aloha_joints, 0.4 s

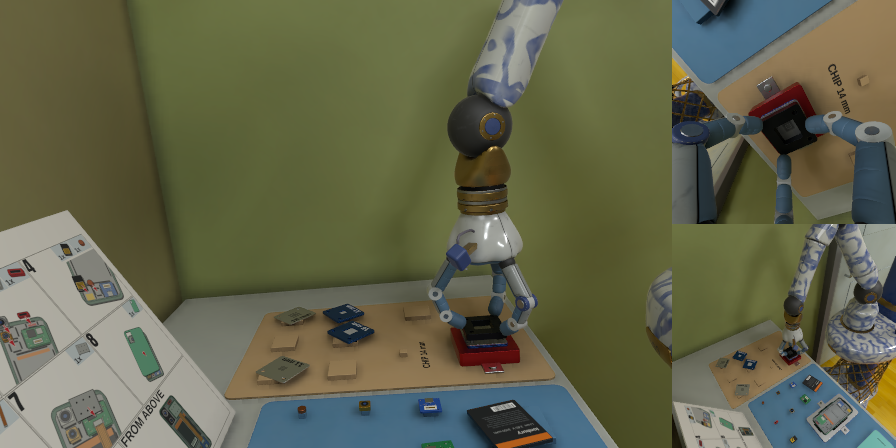R joints 33 27 30 131 -30 27 73, 397 -42 843, 0 0 -100, 61 -79 0, 53, tips 0 -34 137, 30 17 137, -29 17 137. Torso joints 522. Camera 442 579 1126, 22 -95 -21, -97 -20 -11
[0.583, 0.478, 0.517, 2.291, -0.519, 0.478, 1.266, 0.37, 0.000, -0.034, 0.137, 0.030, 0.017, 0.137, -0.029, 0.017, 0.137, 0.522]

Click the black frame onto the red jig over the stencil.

[0.563, 0.498, 0.493, 2.291, -0.540, 0.458, 1.283, 0.26, 0.000, -0.026, 0.134, 0.020, 0.011, 0.133, -0.020, 0.010, 0.133, 0.522]
